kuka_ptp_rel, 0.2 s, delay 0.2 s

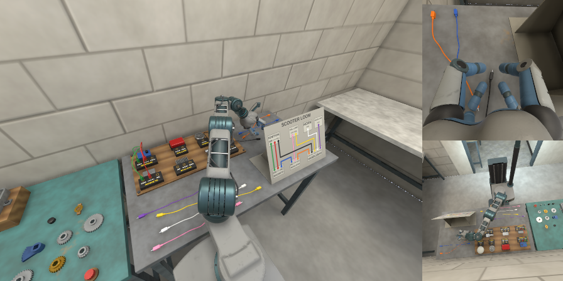R joints 3 29 65 40 61 42 144, 567 -497 945, -19 -64 -74, -67 64 -38, 44, tips 0 -32 158, 32 0 158, 0 31 158, -32 0 158. Torso joints 575. Base. Head -28 42. Camera 14 124 1554, 65 -34 -67, -46 -89 0

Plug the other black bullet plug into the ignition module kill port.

PTP_REL {A1 0.34, A2 -0.41, A3 2.14, A4 -1.11, A5 -0.11, A6 -0.32, A7 3.22}
GRIP(44.3)
